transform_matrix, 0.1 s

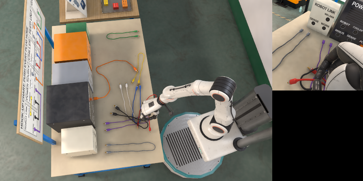R 427 -214 87, 5 24 -97, 98 -21 0, 0, tips 25 55 155, 27 74 157, 9 64 89, -14 61 80, -31 59 72. Base. Camera 693 146 1683, -15 -35 -93, -94 33 3
matrix: 0.200 0.978 0.053 0.427 0.947 -0.207 0.244 -0.214 0.249 0.002 -0.968 0.087; gripper: 0.000; thumb: 0.025 0.055 0.155; index: 0.027 0.074 0.157; middle: 0.009 0.064 0.089; ring: -0.014 0.061 0.080; little: -0.031 0.059 0.072
base: 0.000 0.000 0.000

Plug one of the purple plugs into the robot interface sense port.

matrix: 0.219 0.973 0.068 0.413 0.925 -0.229 0.302 -0.231 0.309 -0.003 -0.951 0.094; thumb: 0.026 0.063 0.151; index: 0.028 0.066 0.152; ring: -0.015 0.060 0.080; little: -0.030 0.059 0.072
